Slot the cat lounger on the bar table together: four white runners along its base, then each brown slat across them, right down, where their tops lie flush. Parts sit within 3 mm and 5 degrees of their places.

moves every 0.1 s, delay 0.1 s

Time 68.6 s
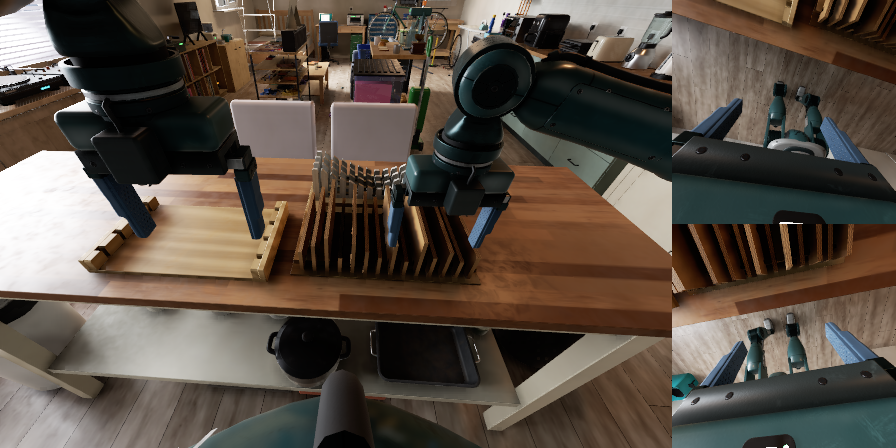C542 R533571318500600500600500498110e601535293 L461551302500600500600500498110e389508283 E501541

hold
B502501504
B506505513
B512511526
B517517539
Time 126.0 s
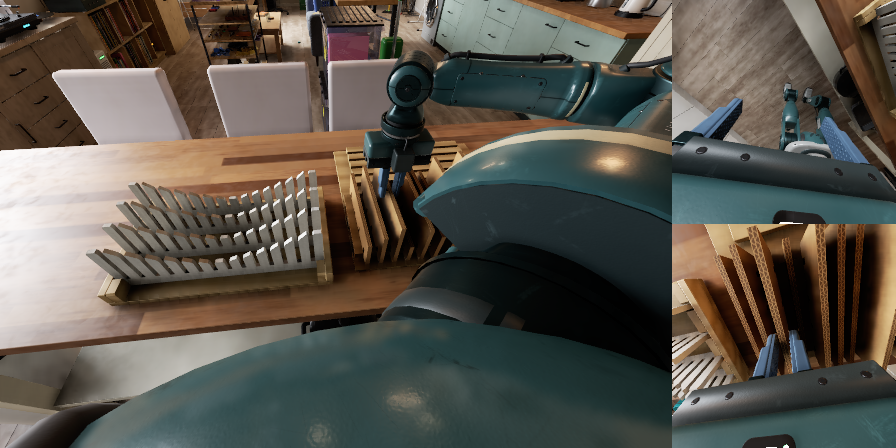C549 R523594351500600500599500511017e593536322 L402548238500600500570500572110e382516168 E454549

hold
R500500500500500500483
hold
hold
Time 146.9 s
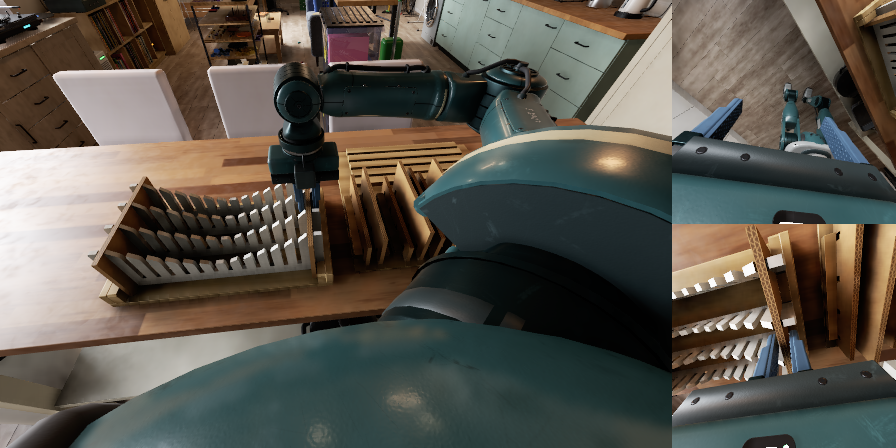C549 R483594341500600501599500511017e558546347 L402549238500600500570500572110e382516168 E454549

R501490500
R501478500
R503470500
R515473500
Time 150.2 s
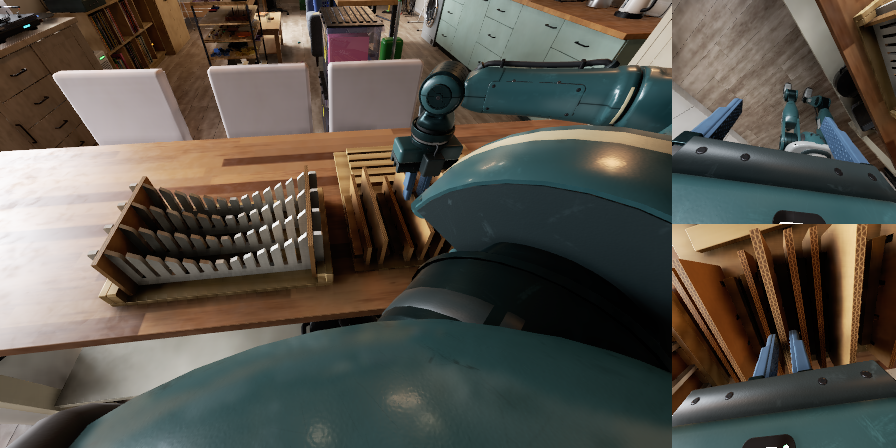C549 R537597352500600500599500511017e600533312 L402549238500600500570500572110e382516168 E454549

R500500500500500500483
hold
hold
hold
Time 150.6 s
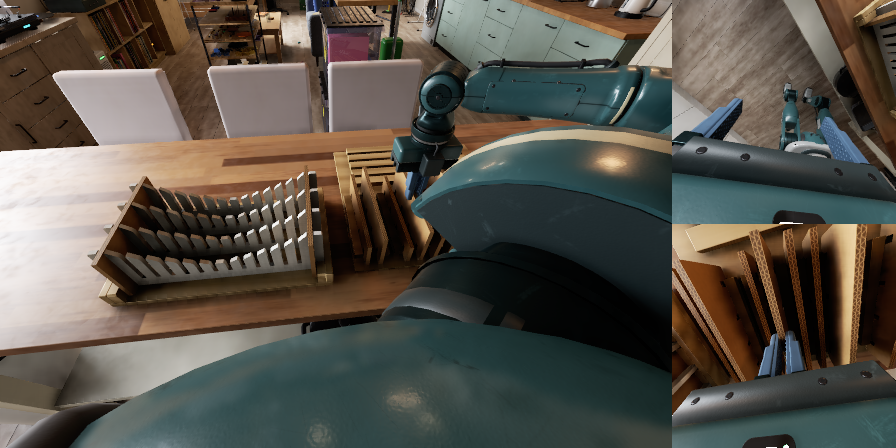C549 R537597352500600500599500511007e600533312 L402549238500600500570500572110e382516168 E454549

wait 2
R500493500
R500485500
R499472500
R496463500e499506503
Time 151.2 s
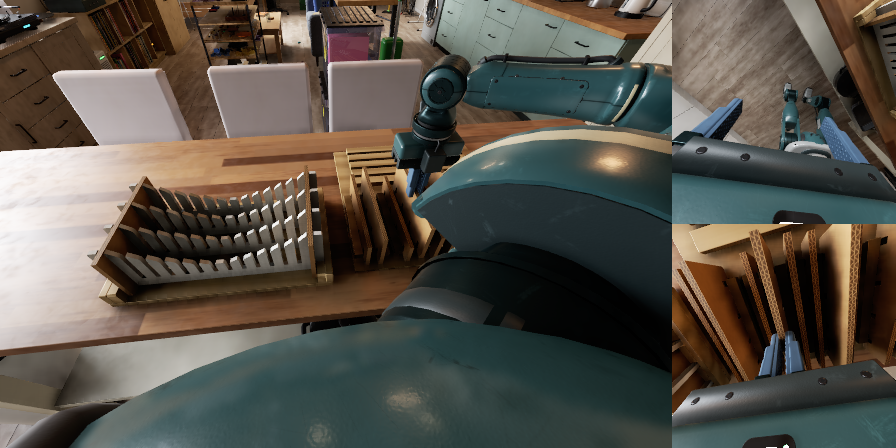C549 R537594352500600500599500511007e600533312 L402549238500600500570500572110e382516168 E454549

R485463498
R473468496
R461474494
R452477493
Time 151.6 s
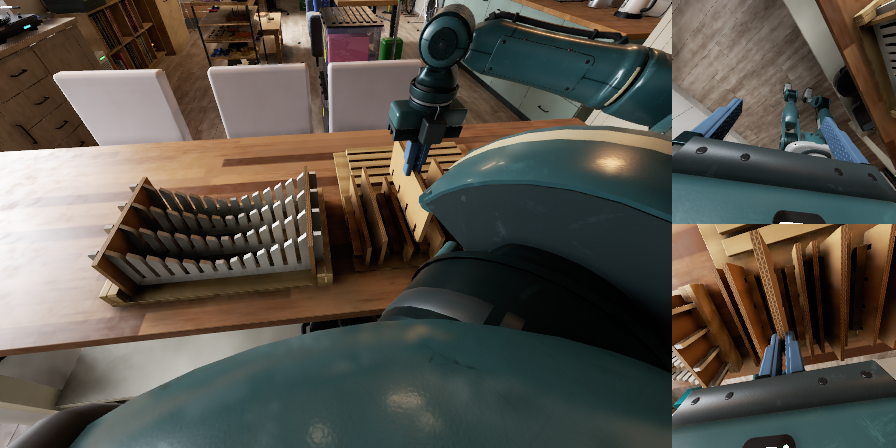C549 R531579351500600500599500511007e597535317 L402549238500600500570500572110e382516168 E454549

R447480492
R446483491
R446487491
R445489491
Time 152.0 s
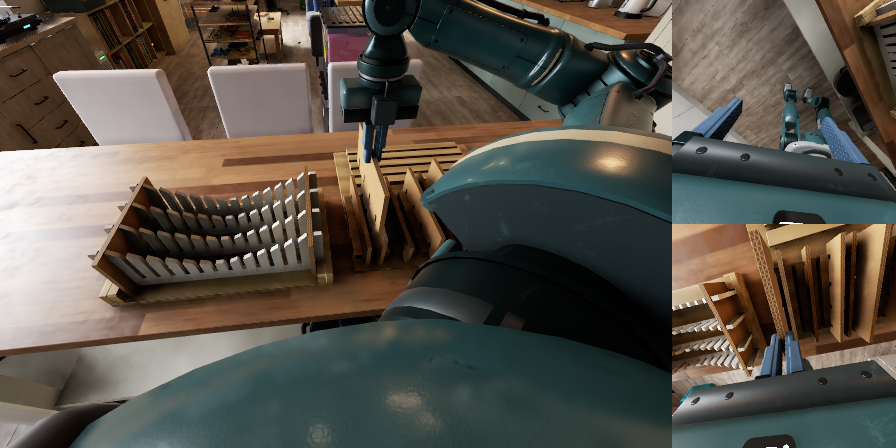C549 R510570348500600500599500511007e580538335 L402549238500600500570500572110e382516168 E454549

R445492491
R445494491500500501500e446495522 Le500500501
R444497491e448488516 Le500500501
R444498491e449485511
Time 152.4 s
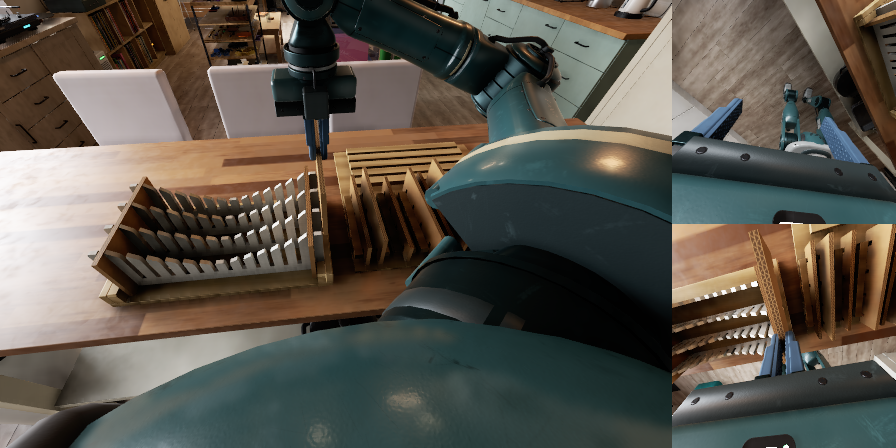C549 R486567344500600500599500511007e556539348 L402549238500600500570500572110e382516168 E454549

R444500491e449481506
R445501491e450481502
R445500492
R445501492
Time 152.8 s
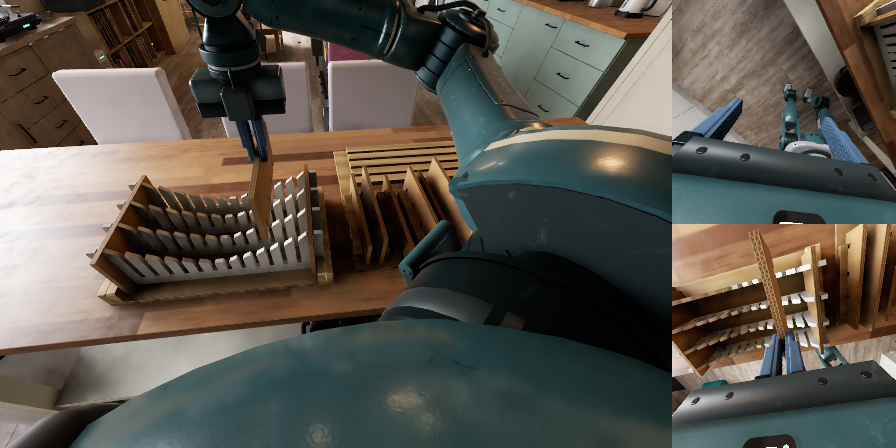C549 R462565341501600500599499511007e534531351 L402548238500600500570500572110e382516168 E454549

R445502491
R444501492
R445501492
R445501492
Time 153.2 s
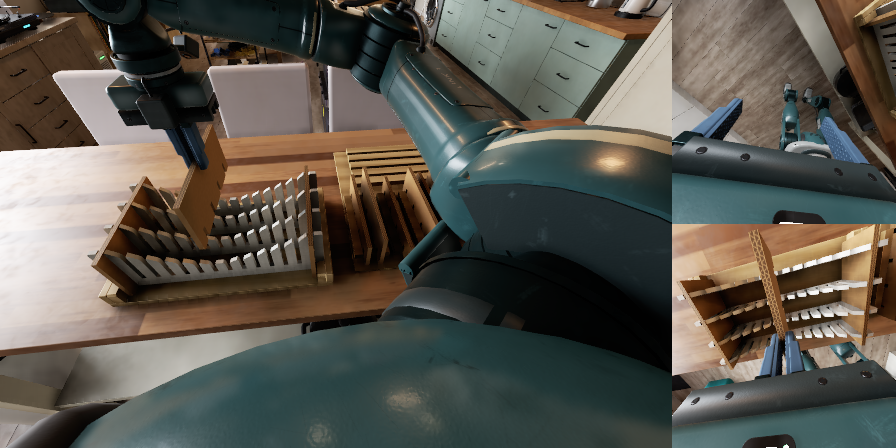C549 R439566337500600500599500511007e510529348 L402549238500600500570500572110e382516168 E454549

R446502492
R450502493e454492472
R458501495e463495473
R468501497501499501500e470497476
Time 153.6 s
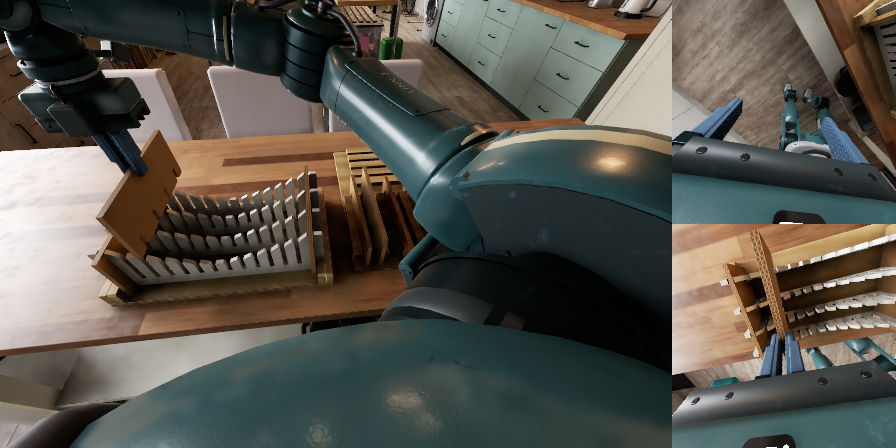C549 R416566333501600500599499511007e489528337 L402549238500600500570500572110e382516168 E454549

R480505498
R491506500
R498505501
hold
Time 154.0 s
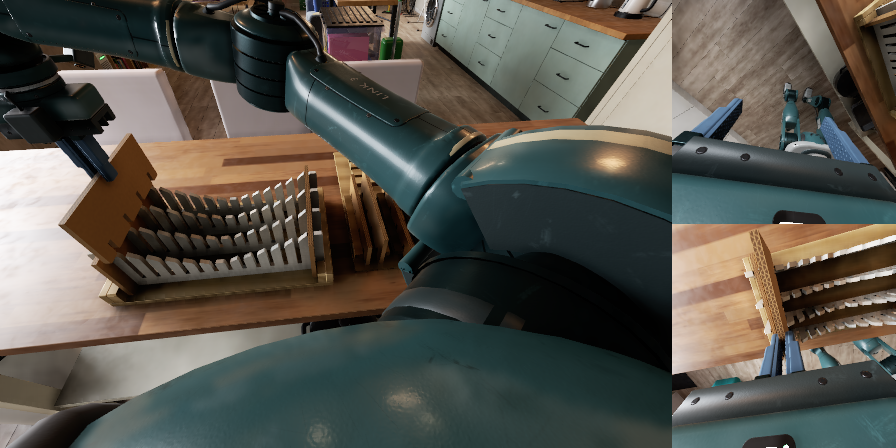C549 R406567332500600500599500512007e480527330 L402549238500600500570500572110e382516168 E454549

hold
hold
hold
R499505503
R498509504500501500500
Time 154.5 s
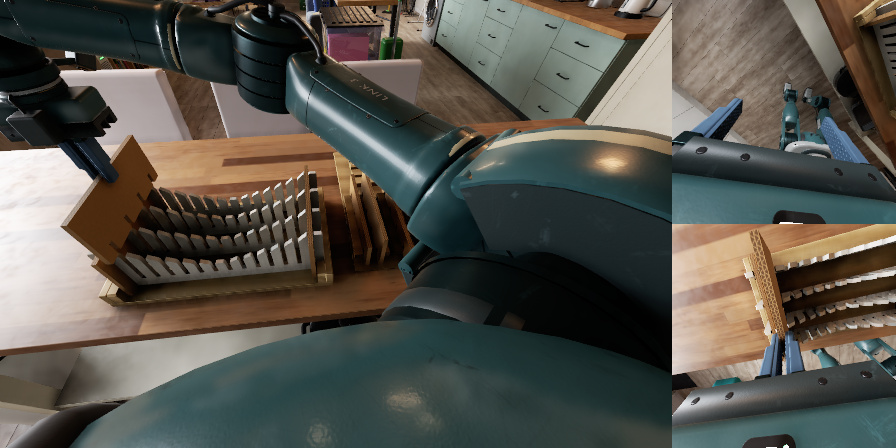C549 R406568332500600500599500512007e480527330 L402549238500600500570500572110e382516168 E454549

R499513503
R500514501
R500514500
R500513500
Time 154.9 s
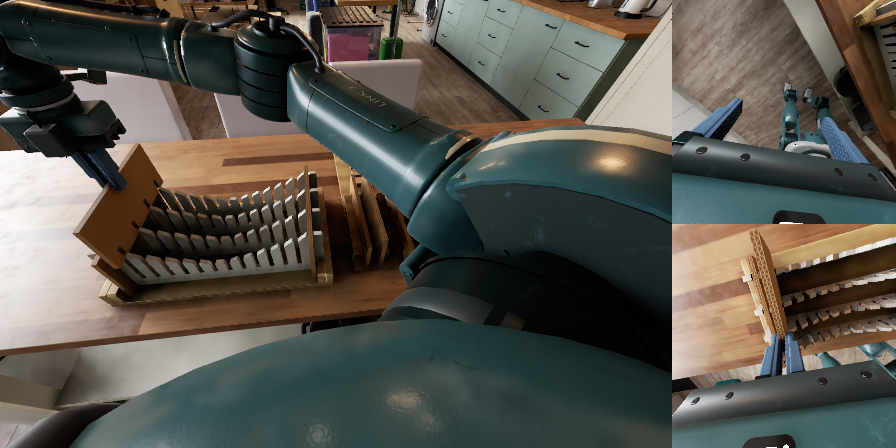C549 R406574333500600500599500511007e480530330 L402549238500600500570500572110e382516168 E454549

R500514500
R500514500
R500513500
R500513500
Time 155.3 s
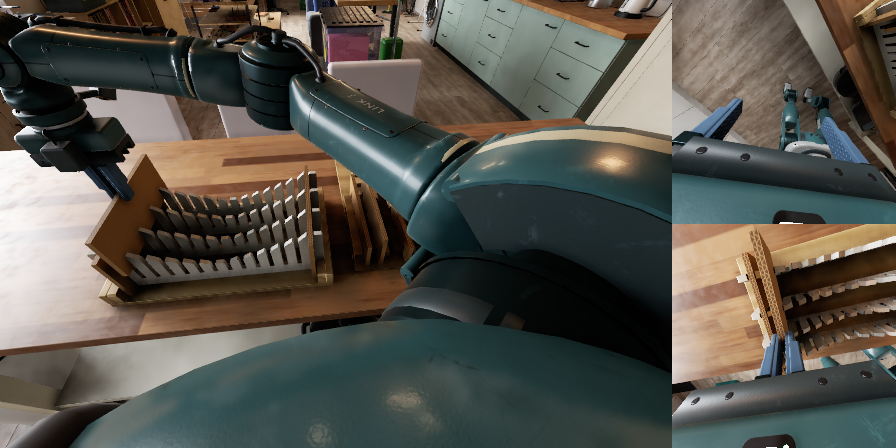C549 R406579333500600500599500511007e480533331 L402549238500600500570500572110e382516168 E454549

R500514500
R500514500
R500514499
R500513499
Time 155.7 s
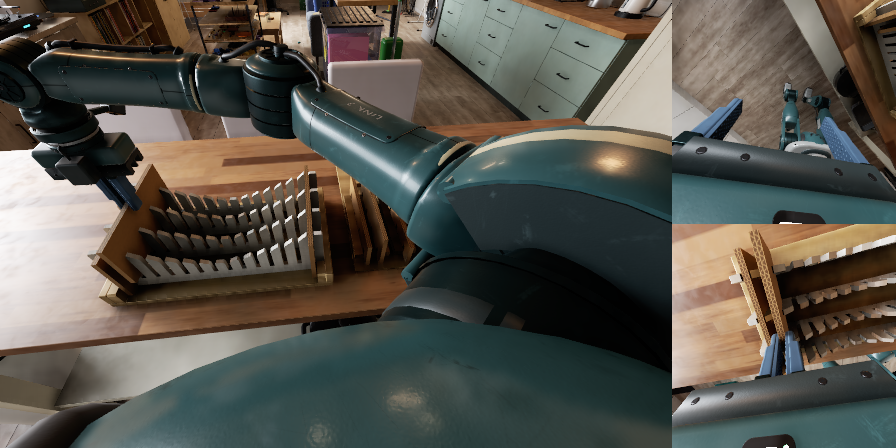C549 R406585333500600500599500511007e481537332 L402549238500600500570500572110e382516168 E454549

R500513500
R501514500
R501514500
R500513500
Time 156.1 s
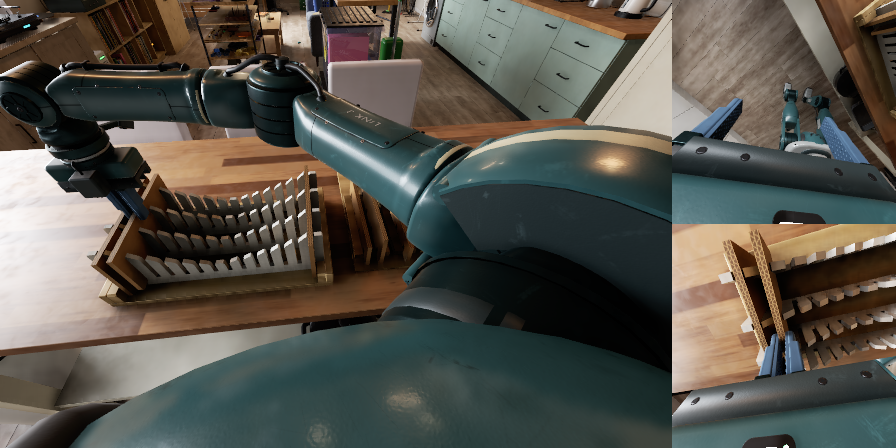C549 R406591333500600500599500511007e481540332 L402549238500600500570500572110e382516168 E454549

R500512500e498503499
R500510500e501500500
R500505500e500500500
hold
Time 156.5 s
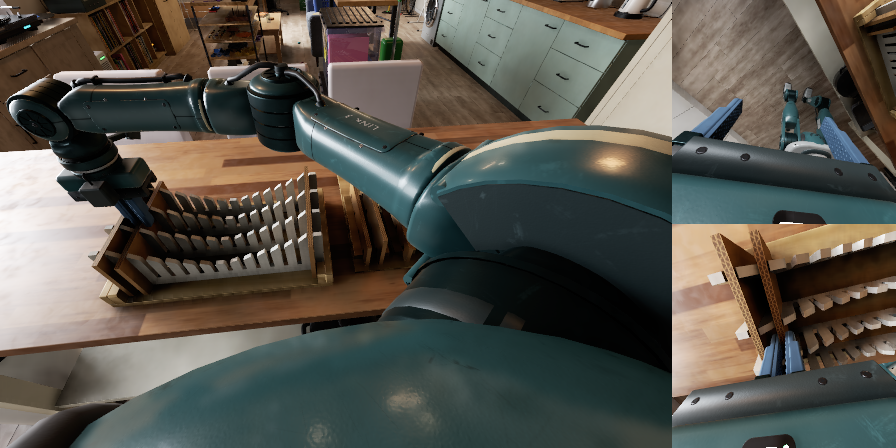C549 R406595333500600500599500511007e481541332 L402549238500600500570500572110e382516168 E454549

hold
hold
R500500500
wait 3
R500500500500500500510
hold
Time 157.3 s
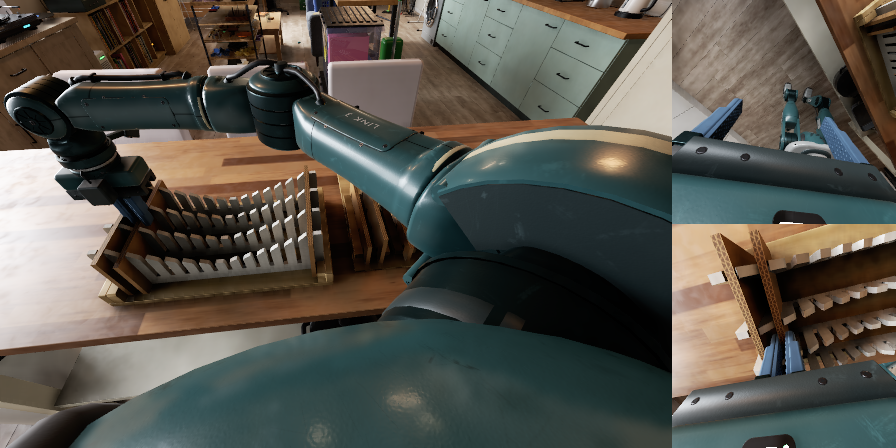C549 R406595333500600500599500511007e481541332 L402548238500600500570500572110e382516168 E454549

hold
hold
hold
R500497500
R500492500
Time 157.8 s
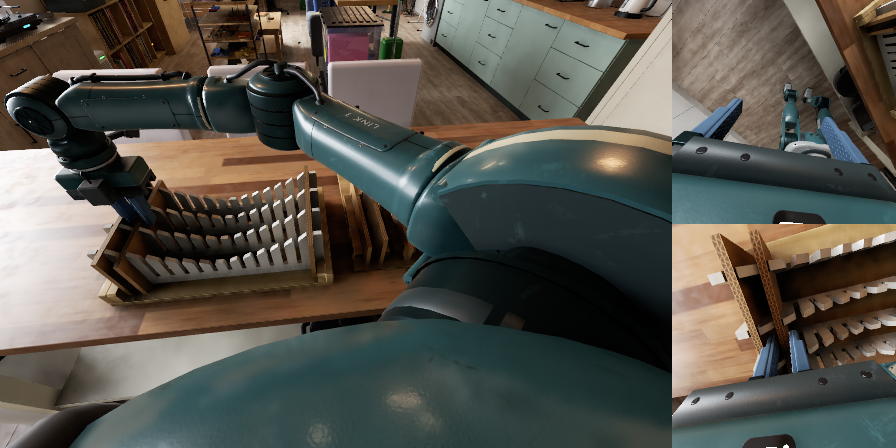C549 R406595333500600500599500511017e481541332 L402548238500600500570500572110e382516168 E454549

R501479500
R503467501
R515469502
R530479502
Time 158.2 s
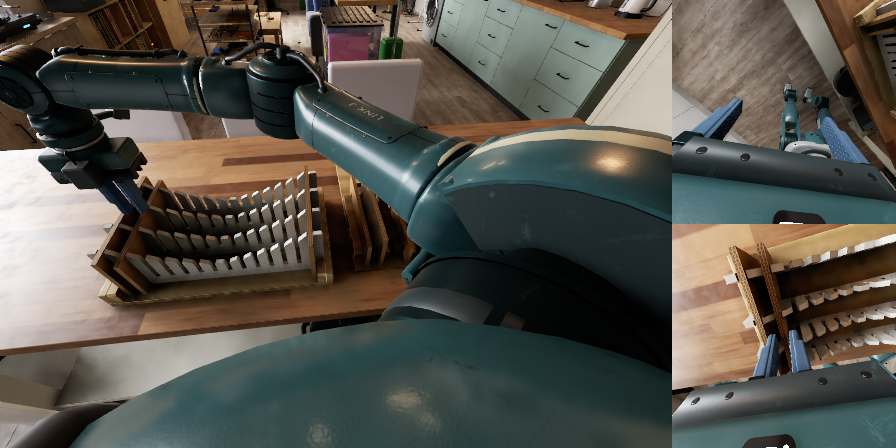C549 R407585333500600500599500511017e481537332 L402548238500600500570500572110e382516168 E454549

R544491504
R551497504e549498529
R554502504
R554502504499500499500
